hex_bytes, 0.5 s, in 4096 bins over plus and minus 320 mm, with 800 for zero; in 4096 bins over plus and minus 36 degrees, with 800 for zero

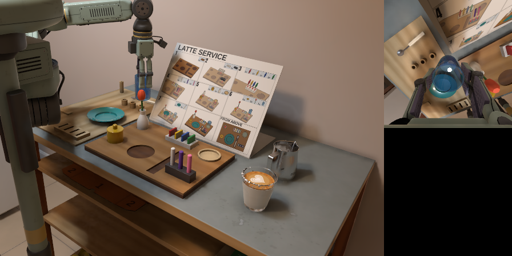R -153 395 1201, -1 100 0, 41 1 -91, 56. Base. Camera 546, 2 43 90, 100 -6 0

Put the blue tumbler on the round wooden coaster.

8F2B537C9800800800918800800800
